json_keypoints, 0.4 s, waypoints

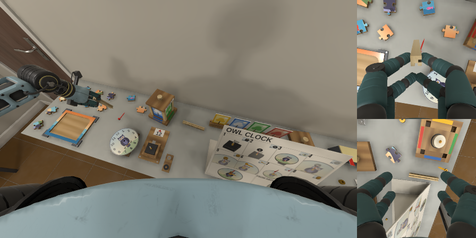R 112 -665 225, 0 -1 -100, -99 14 0, 75, tips 18 -45 131, 19 45 131, -19 45 131, -19 -45 131. L 476 404 210, 34 -6 -94, -9 -100 3, 10, tips 19 12 131, 19 -14 131, -19 -6 128, -19 6 128. Base. Head 0 60. Camera 117 0 668, 50 0 -87, 0 -100 0
{"right": {"points": [112.1, -664.1, 345.4, 158.8, -671.6, 225.4, 65.2, -658.0, 225.4], "thumb": [18.3, -45.4, 131.1], "index": [18.6, 45.4, 130.8], "middle": [-18.6, 45.1, 130.7], "ring": [-18.6, -45.4, 130.9]}, "left": {"points": [435.1, 410.2, 322.7, 474.6, 388.4, 210.4, 477.3, 418.6, 209.6], "thumb": [18.6, 12.4, 130.8], "index": [18.6, -14.1, 130.8], "middle": [-18.6, -5.8, 128.1], "ring": [-18.6, 5.9, 128.0]}, "base": [0.0, 0.0, 0.000], "head": [-0.001, 1.049]}

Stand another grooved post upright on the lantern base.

{"right": {"points": [181.0, -612.8, 413.2, 228.1, -619.2, 293.2, 134.0, -605.6, 293.2], "thumb": [18.1, -45.7, 130.8], "index": [18.6, 45.7, 130.8], "middle": [-18.6, 45.3, 130.6], "ring": [-18.6, -45.5, 130.8]}, "left": {"points": [457.3, 338.7, 412.7, 479.3, 328.8, 294.8, 475.7, 348.4, 294.1], "thumb": [18.6, 2.4, 126.8], "index": [18.6, 3.0, 123.8], "middle": [-18.6, 2.2, 124.1], "ring": [-18.6, -1.1, 124.0]}}
